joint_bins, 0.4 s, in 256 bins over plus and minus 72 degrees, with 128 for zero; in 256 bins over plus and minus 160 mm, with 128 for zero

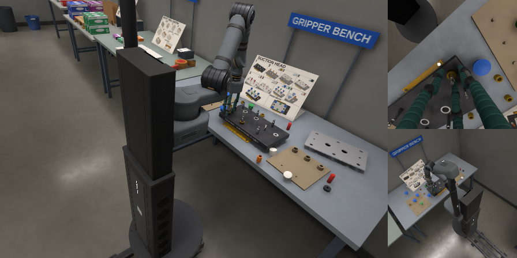R joints 5 -30 34 131 -4 17 17, 473 106 68, 0 0 -100, -7 100 0, 43. Torso joints 784. Base. Camera -408 -629 748, 53 61 -59, 79 -60 8

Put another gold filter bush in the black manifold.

117 132 129 114 130 140 144 103 128 128 128 128
